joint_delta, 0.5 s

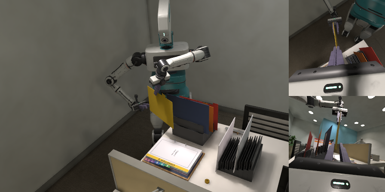R joints -5 58 -71 103 46 74 -25, 304 -162 903, 73 54 42, 60 -80 0, 20. L joints 114 4 -104 67 -40 86 -84, 420 -74 1084, -32 -26 -91, -60 80 -1, 0. Torso joints 369. Base. Camera 1846 84 1891, -86 -15 -50, -11 99 -11

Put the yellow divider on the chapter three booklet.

R500500500500500500501500 L489494479508500480491499 B500500500
